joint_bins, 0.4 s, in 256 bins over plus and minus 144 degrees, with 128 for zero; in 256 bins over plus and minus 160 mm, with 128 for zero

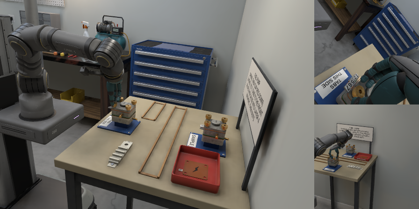R joints 55 39 56 70 5 95 -104, 464 -66 108, 1 0 -100, -18 98 0, 28, tips 13 19 104, 18 60 105, 3 60 105. Torso joints 424. Base. Camera 788 -735 420, -22 89 -39, 96 28 9

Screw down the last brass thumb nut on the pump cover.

128 128 128 128 128 128 128 73 128 132 128 128 124 128 128 124 128 128 128 128 128
